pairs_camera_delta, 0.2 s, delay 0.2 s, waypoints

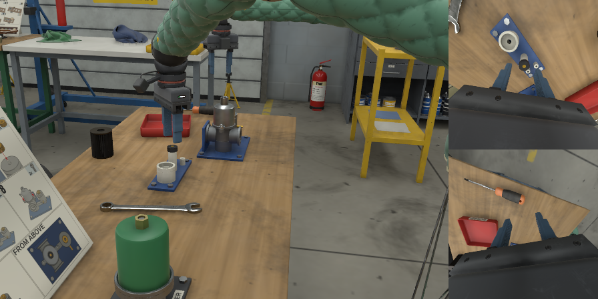R -14 -274 1551, -2 93 37, 92 -12 36, 50. L -126 -37 1094, -2 93 36, -50 -32 80, 47. Camera 467, 2 -93 -36

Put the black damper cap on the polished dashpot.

R: position x=+1 y=+1 z=+1 rotation rx=-0.1 ry=-0.4 rz=-0.2 | L: position x=-1 y=+13 z=+7 rotation rx=+0.0 ry=+0.1 rz=+0.0
